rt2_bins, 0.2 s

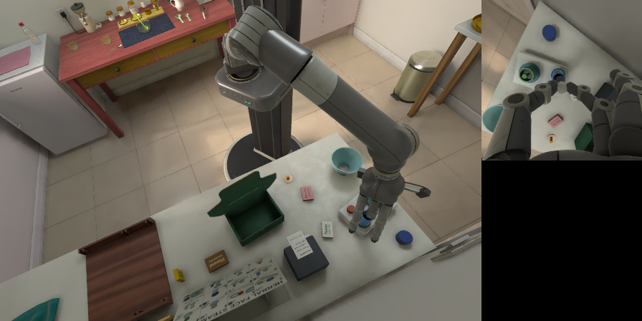R 282 660 188, 6 20 -98, 100 0 6, 13, tips 0 -19 176, 30 94 176, 0 17 178, -30 101 174. Base. Camera 686 582 951, -35 -42 -84, -60 79 -15

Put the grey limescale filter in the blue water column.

0 127 127 114 128 128 128 255 128 128 128 128 128 128 128 128 128 128 128 128 128 128 128
